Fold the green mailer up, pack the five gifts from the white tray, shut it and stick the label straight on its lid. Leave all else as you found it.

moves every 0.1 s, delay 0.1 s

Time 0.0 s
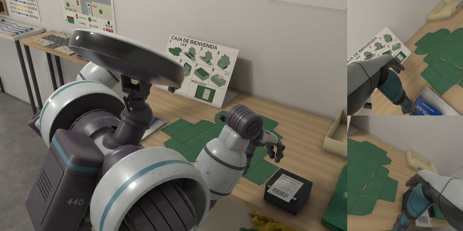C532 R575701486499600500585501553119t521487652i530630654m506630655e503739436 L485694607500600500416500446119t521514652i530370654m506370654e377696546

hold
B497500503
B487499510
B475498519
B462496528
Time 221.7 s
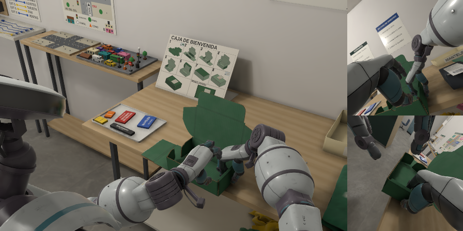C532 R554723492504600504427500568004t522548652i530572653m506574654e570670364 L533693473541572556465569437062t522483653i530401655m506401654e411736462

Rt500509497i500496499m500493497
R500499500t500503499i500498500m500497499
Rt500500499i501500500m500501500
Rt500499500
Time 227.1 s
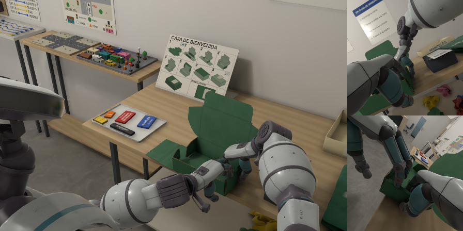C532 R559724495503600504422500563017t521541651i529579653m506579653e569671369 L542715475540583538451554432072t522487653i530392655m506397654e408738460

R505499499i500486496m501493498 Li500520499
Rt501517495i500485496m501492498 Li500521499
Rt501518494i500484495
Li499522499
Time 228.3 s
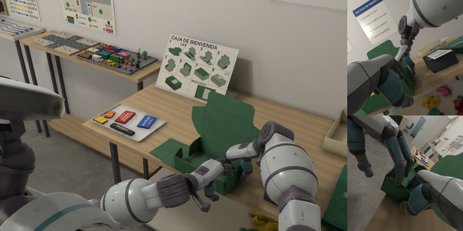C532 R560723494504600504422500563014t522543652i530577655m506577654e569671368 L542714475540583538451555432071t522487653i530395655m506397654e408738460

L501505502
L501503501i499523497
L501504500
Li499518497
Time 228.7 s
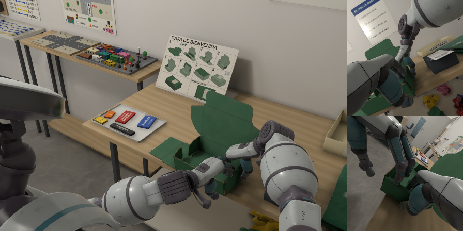C532 R560723494504600504422500563013t523543652i530577655m506576654e569671368 L542712476538585537450552431067t522487653i530404655m506397654e410737460

L500507500i500515498
Li500513498
R502502501 Li500512498
Rt498518494i499484494 Li499510499
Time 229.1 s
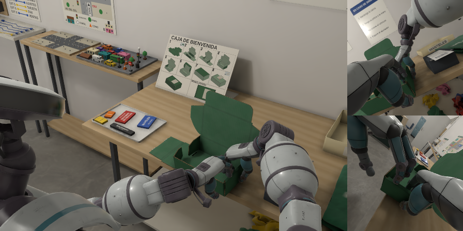C532 R560723494504600504422500563013t523543652i530577655m506576654e569671368 L542712476538585537450552431066t522487653i530404654m506397654e410737460

Li499509499
Li499508499
Li500507499
R502501501498501497500 L499503500498502502500i500507499
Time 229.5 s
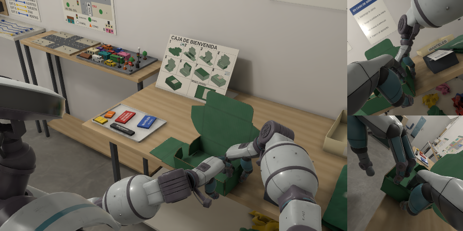C532 R560723494504600504422501563013t523543652i530577654m506576654e569671368 L542713476538585536450552431068t522487653i530402654m506397654e410737460

R502501502495503494500t498516495i500486495m500495498e501489505 L498498501498504502500i500506499
R501500502494504493500t497510497i500490497m500497499 L498494501499505502500i500505500
R499500502493504492500t498506498i500494498m500498500 L498492501499504501500i500502500
R499499501493503491500t500503499i500498500m500499500 Li500498500
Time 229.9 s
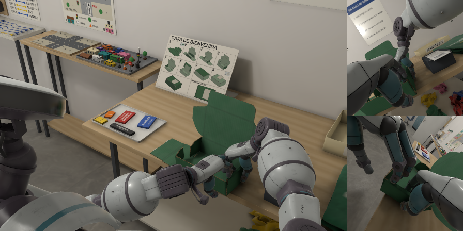C532 R561723494514599494427514567016t521540653i530576654m506577654e569666371 L542710476538586533445550433065t522487653i530407654m506397654e409736463

R499500502492503490500t501502499i500501500m500500499 L499498500500501500500i500493500
R499500502491502489500t501502499m500500499 Li500491501
R498501503490501489500t501503499i500502500m500501500
R499500502493500492500t501503499i500502500
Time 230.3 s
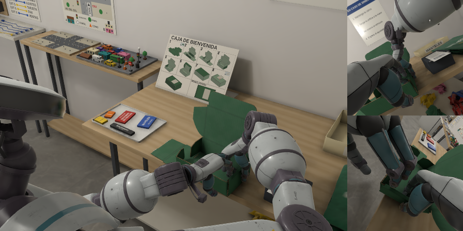C532 R561723494526595483431531566020t521537653i530578654m506578653e568662378 L541710476538586533444550434069t522487653i530398655m506397654e409736463

Rt501503499i500503500m500501500 Li500499500
hold
Rt500502500i499500500
Rt500510498i499493499m500496500
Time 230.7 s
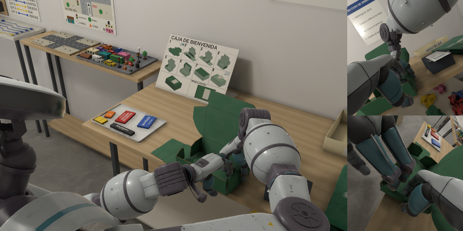C532 R561723494529594481432534564022t522538653i530580654m506580654e568661380 L541710476538586533444550434070t522487653i530397655m506397654e409736463

Rt501518495i499487497m500493499
Rt502523492i500484495m501491497
Rt502520493
Rt502519494i500485495m501491497
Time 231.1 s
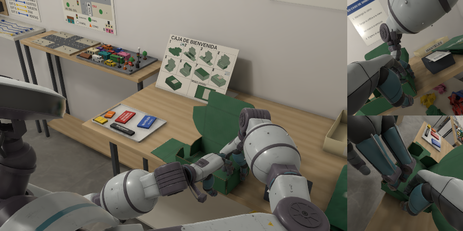C532 R561723494529594481432534564012t522544651i530576654m506577654e568661380 L541710476538586533444550434070t522487653i530397655m506397654e409736463

Rm500492497
hold
Rt502518494i500485495m500492497
R501501500
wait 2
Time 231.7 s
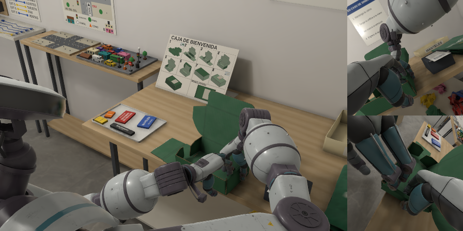C532 R561723494529594481432534565011t522544652i530576654m506576654e568661380 L541710476538586533444550434070t522487653i530397655m506397654e409736463

R500500500
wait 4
R500499500
Rt501519494m500491497
hold
hold
hold
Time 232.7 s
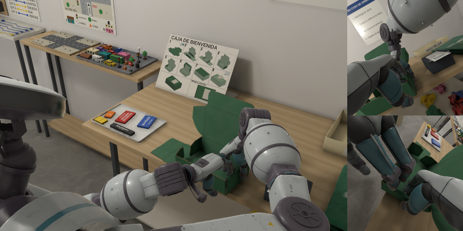C532 R561723494529594481432534564011t522545652i530575654m506576654e568661380 L541710476538586533444550434070t522487653i530397655m506397654e409736463

L501504503502499498500t500498500i500501500
L502507506504499497500t500494500i500503500m500502500
L501510505503499497500t500499500i500500499m500501500
L501510503502499497500i500500499e491503500
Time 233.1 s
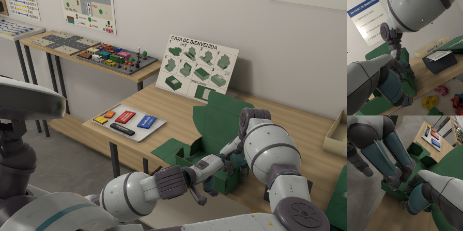C532 R561723494529594481432534564011t522545652i530575654m506576654e568661380 L542713478541583537447555435066t522484653i530399654m506398654e406737463

L500511501i500499500
L500511501
R499499500 L500509501
Rm501490495 L500507501
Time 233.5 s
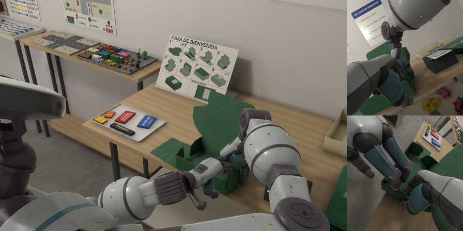C532 R561723494529594481432534565010t522545652i530575654m506576654e568661380 L542714478543582538449557436069t521486653i530396654m506398654e404738462

Li500503500
Li500504500
L501506502499500502500i500505501
R499499500 L501510501i500506501
R499500500 L501514501
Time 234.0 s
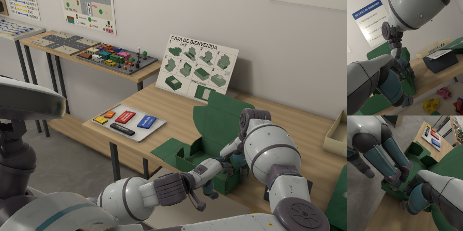C532 R561723494529594481432534565010t522545652i530575654m506576654e568661380 L542714478543581539449558436069t521486653i530396655m506398654e403738462

R499501500 L501518501i500507500
R499502500 L501520502i500509500
L502519502i500512500
Li500515500
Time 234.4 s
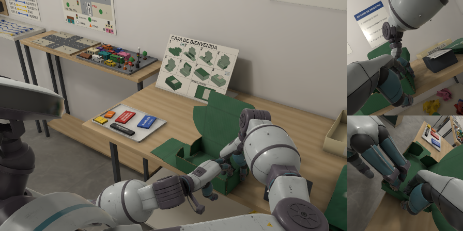C532 R561723494529594481432534565010t521545652i530575654m506576654e568662380 L541716477545580540450560437072t521486653i530389654m506398654e401739461

Rt504518493 Li500518500
Li500519500
Li500521500
Li500522500
Li500524500
Li500525500
Li500527499
L503515502i500528499
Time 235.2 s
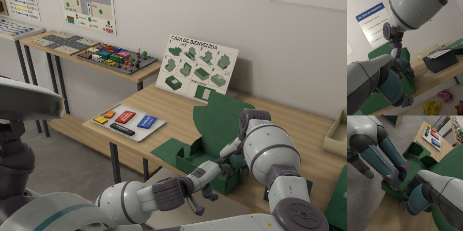C532 R561723494529594481432534565010t521545652i530574654m506575653e568662380 L542716477546579541451560437071t521486653i530391654m506398654e401739461

R500500500t504516495i499489496m500493497 L503513502i500529498
Rt503511497i499492497m500495498 L502511502i500529498
Rt502507498i500494498m500496498 L502511501i500529497
R500499500t501503499i500498499m500499499 L502512501i499529497
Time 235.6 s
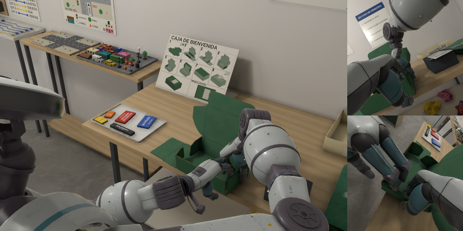C532 R561723494529594481432534565011t522544652i530575654m506575653e568662380 L542715478545580540451560437069t521486653i530395655m506398654e402739461

R500499500t500501500i501500500m501500500 Li499529496
Rt500500499m500501500
Ri500499500
Ri500499500 Li500528496
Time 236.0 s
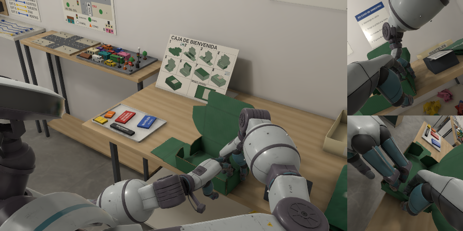C532 R561723494529594481432534565015t521542652i530577654m506577654e568661380 L542715478545580540450560437068t521486653i530397655m506398654e403739461

R501500500t500499500i500501500m500502500e501495500
Rt500495500i500505499m500505500
Rt500492501i500507499m500507500 L501514500
Ri499506500m500505501
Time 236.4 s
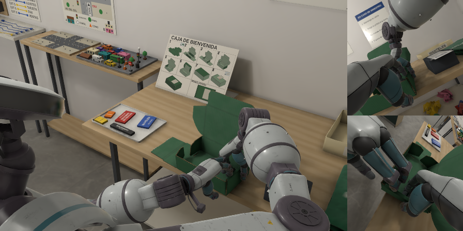C532 R561722494529594481432535565024t521537652i530582654m506582654e568660380 L542715478545580540450560437068t521486653i530397655m506398654e403739461

Ri499505501m500502501 Li499528495
Rt500498501 Li499528495
Ri500499500 Li499528495
R502502501i500498500
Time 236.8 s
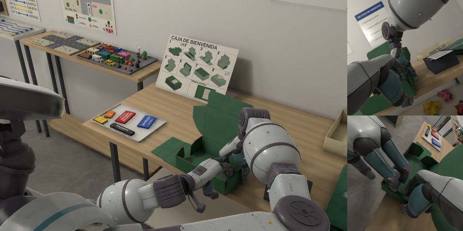C532 R561722494529594480432535564031t521533653i529585654m506584654e568660380 L542714478545580540450559437067t521486653i530399655m506398654e403739461

R502503502
Rm500499500
hold
hold
R502503500504500505500i501500501 L500505499e504496505
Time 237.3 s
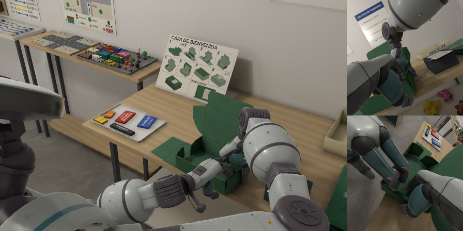C532 R561722494529594480432535564030t521533653i530583654m506583655e568660380 L542714478545580540450559437067t521486653i530399654m506398654e403739461

R502504499508499510500 L501497499497501504500i499527496
R503505498511499512500i501502501 L503498498
R501504498511499512500i500503501 L504504496i500516497
R501504497510499513500 L502512496i500510498
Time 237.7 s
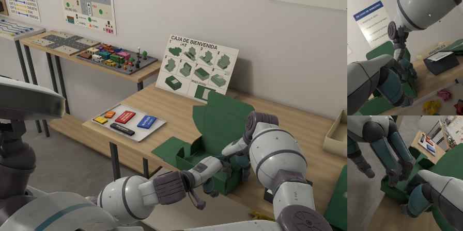C532 R561723494515599494427515567029t521533653i530581655m506583654e569666372 L543712477544581539449558436060t521486653i529413653m506398654e405737463

R501504498510499512500i500504501 L501518498i501506499
R502505500507500507500i500503500 L501519500i501504499
R501503501503500503500t500502500i500497500m500498500 Li501505500
R501502501i500496499m500499500 Li500506500
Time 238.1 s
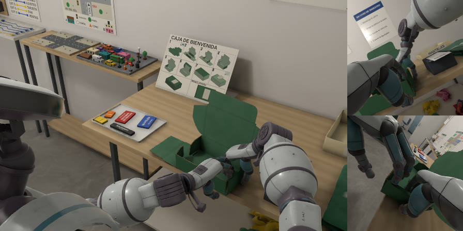C532 R560724494505600504426501568031t521533653i530585655m506583655e569671367 L542713476545580539449559437064t522486653i530405654m506398654e404738462

R502502500t501506499i500494499m500498500 Li500506500
R503502500t501513496i499491497m500496498 Li500505500
R504502500t501514496i499490497m500496498 Li500504500
R504502500t501517495i499488496m500495498 Li500503500
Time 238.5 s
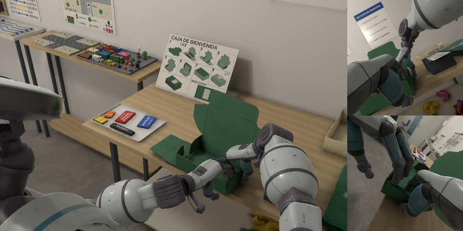C532 R561724494504600504426500567019t522540652i530578654m506580654e569671366 L542714476545580539449559437065t522486653i530403654m506398654e403738462

R503501500t502518494i500487496m500495498 L503512503498500504500i500504500
R501500500t503518494i500485495m500494498 Li500504500
R501499500m500493498
R501498500
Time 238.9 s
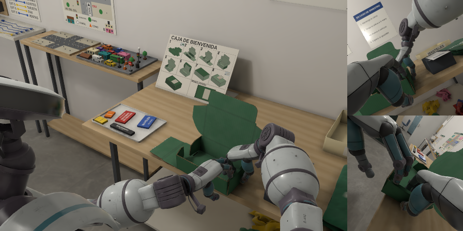C532 R561724494504600504426500568014t521543651i529577653m506578653e569671366 L542714476545580539449559437067t522486653i530400654m506398654e404738462

R500497500t503518494 Li500504501
R500497500i500486496m500494498
hold
hold
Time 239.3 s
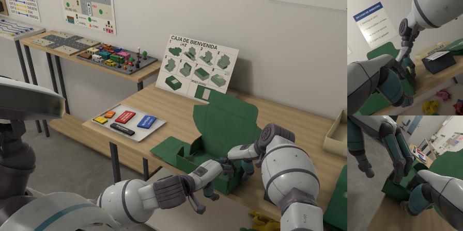C532 R562724493504600504426500568011t521545651i530575653m505576653e569671366 L543714476545580539449559437067t522486653i530399655m506398654e403738462

Rt503518494i500486495m501493498 Li501504500
L502509504
L502502504
Rt503519494i499486496m500494498 L503495503
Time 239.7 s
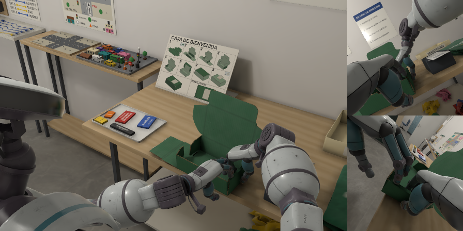C532 R562724493504600504426500568007t521546651i530573653m506575653e569671366 L542714476545581539449559437067t522486653i530399654m506398654e404738462

Rm500494498 L506494502
L508496501i500500501e512494504
Rt504518493i500488495m500493497 L508501500i500498500
Rt504519493i500487495m500492497 L506506500i499497500
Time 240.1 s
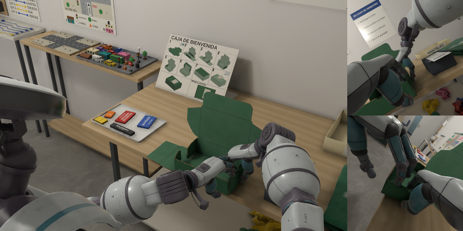C532 R562723493504600504426500567005t521547651i529571653m506574653e570670366 L545712477542582538448557436066t522486653i530402655m506398654e408736463

L503510500i499496499
L501512500
R500499500 L500509500
R500497500
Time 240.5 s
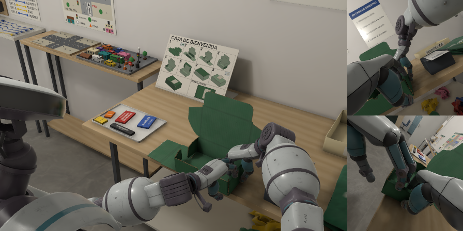C532 R562724493504600504426500567004t521547651i529571653m505573653e569671366 L546715476543582538448557437069t522486653i530396654m506398654e407737461

R500496500 L500505501
Li500503501
R500497500
Li500504501
